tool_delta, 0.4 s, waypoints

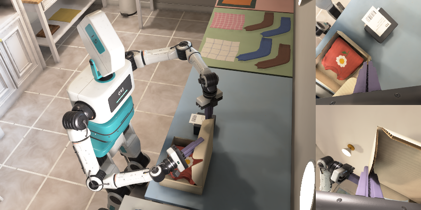R 125 1185 972, 82 -24 52, 34 94 -11, 2. L 178 1211 1139, 1 100 0, 85 0 53, 2. Base. Camera 1452, -5 69 72, 100 7 0

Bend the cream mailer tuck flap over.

R501490502481500521498 L500499500500501500498 B500500500
